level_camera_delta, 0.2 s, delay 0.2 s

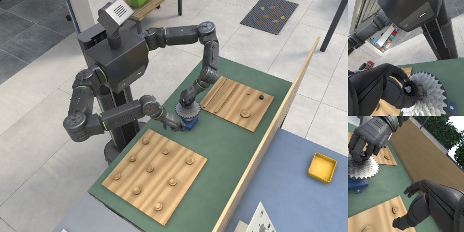R -48 1047 769, 0 100 0, 100 0 -3, 60, tips 12 3 105, 20 76 105, 5 76 105, -8 34 55, -18 33 50. L 24 1083 957, -2 100 0, 98 2 21, 33, tips 14 -16 105, 20 -62 105, 5 -62 105, -9 -34 48, -18 -34 44. Base. Camera 1259, -3 78 63, 100 4 0

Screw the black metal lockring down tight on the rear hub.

R500500500500500500499t500501500i500500500m500500500r500500499l499500500 L499500500500500500499t500500500i500499500m500500500r500500500l500500500 B500500500
